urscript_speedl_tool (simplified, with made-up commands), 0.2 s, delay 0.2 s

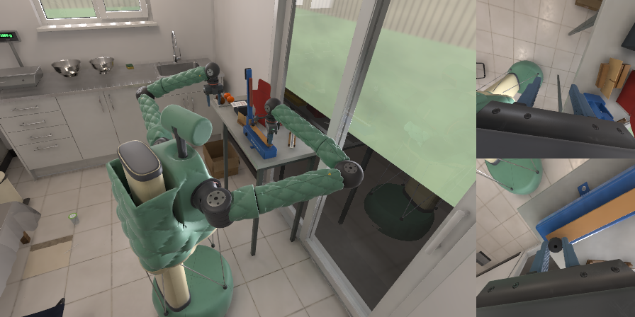R 190 779 1192, 0 100 0, -9 0 100, 25. L -141 693 1478, 0 100 -1, 93 0 37, 56. Base. Camera 885, 1 61 79, 100 -2 0

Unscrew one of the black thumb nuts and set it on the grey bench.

right: speedl(in_tool([0.066, 0.004, -0.053, -0.02, -0.03, -0.07]), a=5)
right: rq_move(220)
left: speedl(in_tool([0.000, 0.000, 0.000, 0.00, 0.00, 0.00]), a=5)
left: rq_move(124)
set_base([0.000, 0.000, 0.00])
